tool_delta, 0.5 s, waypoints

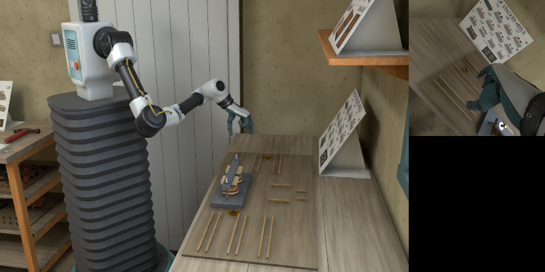R 131 540 1608, 0 100 0, 100 0 8, 46, tips 15 6 125, 15 91 125, 7 44 74, -10 41 66, -22 39 60. Base. Camera 1486, -1 32 95, 100 4 0

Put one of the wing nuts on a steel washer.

R519609540500499553483t500511500i500486500m500500500l500500499 B500500500
